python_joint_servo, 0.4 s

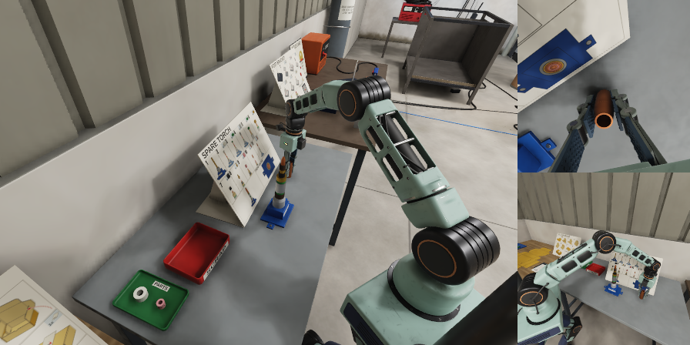R joints 2 55 -8 68 8 57 -34, 653 -70 34, 0 0 -100, 39 -92 0, 26. Torso joints 304. Base. Camera -54 491 721, 68 -40 -62, -49 -87 3
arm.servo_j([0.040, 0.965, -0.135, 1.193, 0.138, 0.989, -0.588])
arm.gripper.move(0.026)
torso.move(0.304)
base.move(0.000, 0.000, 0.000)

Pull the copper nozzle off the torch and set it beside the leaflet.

arm.servo_j([0.040, 0.963, -0.135, 1.194, 0.137, 0.989, -0.588])
arm.gripper.move(0.042)
